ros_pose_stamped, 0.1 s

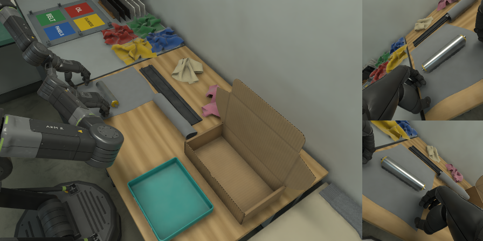R 332 27 31, 1 0 -100, 100 -1 1, 30, tips 16 25 124, 21 69 125, 5 71 125, -12 73 121, -28 75 109. L 339 226 30, 2 0 -100, -100 0 -2, 32, tips 15 -25 124, 21 -71 125, 4 -73 125, -13 -73 121, -28 -75 109. Base. Camera 211 -774 841, 36 55 -76, 84 -55 0
right_pose: {position: {x: 0.3321, y: 0.0265, z: 0.0313}, orientation: {x: 0.710, y: 0.704, z: 0.005, w: 0.005}}
right_gripper: {position: 0.0299}
right_thumb: {thumb_x: 0.0155, thumb_y: 0.0247, thumb_z: 0.1237}
right_index: {index_x: 0.0211, index_y: 0.0687, index_z: 0.1249}
right_middle: {middle_x: 0.0045, middle_y: 0.0706, middle_z: 0.1252}
right_ring: {ring_x: -0.0121, ring_y: 0.0727, ring_z: 0.1215}
right_little: {little_x: -0.0276, little_y: 0.0748, little_z: 0.1091}
left_pose: {position: {x: 0.3390, y: 0.2263, z: 0.0301}, orientation: {x: -0.707, y: 0.707, z: -0.007, w: 0.006}}
left_gripper: {position: 0.0323}
left_thumb: {thumb_x: 0.0154, thumb_y: -0.0249, thumb_z: 0.1238}
left_index: {index_x: 0.0211, index_y: -0.0712, index_z: 0.1253}
left_middle: {middle_x: 0.0042, middle_y: -0.0733, middle_z: 0.1249}
left_ring: {ring_x: -0.0128, ring_y: -0.0728, ring_z: 0.1214}
left_little: {little_x: -0.0275, little_y: -0.0754, little_z: 0.1093}
base: {forward: 0.0000, left: 0.0000, turn_left: 0.000}

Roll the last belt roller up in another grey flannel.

right_pose: {position: {x: 0.3315, y: 0.0271, z: 0.0225}, orientation: {x: 0.710, y: 0.704, z: 0.005, w: 0.005}}
right_gripper: {position: 0.0340}
right_thumb: {thumb_x: 0.0151, thumb_y: 0.0218, thumb_z: 0.1243}
right_index: {index_x: 0.0211, index_y: 0.0710, index_z: 0.1255}
right_middle: {middle_x: 0.0035, middle_y: 0.0720, middle_z: 0.1252}
right_little: {little_x: -0.0276, little_y: 0.0747, little_z: 0.1091}
left_pose: {position: {x: 0.3380, y: 0.2265, z: 0.0216}, orientation: {x: -0.707, y: 0.708, z: -0.007, w: 0.007}}
left_gripper: {position: 0.0310}
left_thumb: {thumb_x: 0.0149, thumb_y: -0.0239, thumb_z: 0.1240}
left_index: {index_x: 0.0211, index_y: -0.0710, index_z: 0.1253}
left_middle: {middle_x: 0.0042, middle_y: -0.0720, middle_z: 0.1249}
left_ring: {ring_x: -0.0129, ring_y: -0.0727, ring_z: 0.1214}
left_little: {little_x: -0.0275, little_y: -0.0740, little_z: 0.1093}
base: {forward: -0.0001, left: 0.0002, turn_left: 0.000}
